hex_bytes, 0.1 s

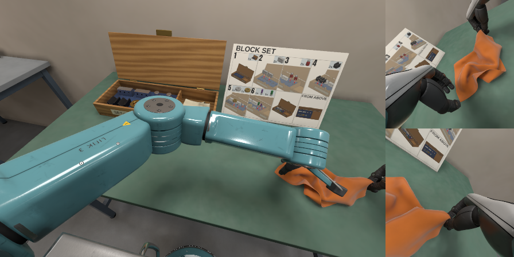R 536 454 175, 0 100 0, 60 0 80, 0, tips 14 47 124, 23 49 125, 4 45 124. L 291 432 231, -1 100 0, -67 -1 -74, 30, tips 15 -24 125, 21 -69 125, 4 -69 125. Base. Head 12 48. Camera 492, 0 74 67, 100 0 0

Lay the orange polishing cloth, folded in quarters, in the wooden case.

800800800800800800FFF8008008008008008008008008008037F9804800800800AF4800800800800800800800800800800800800800800
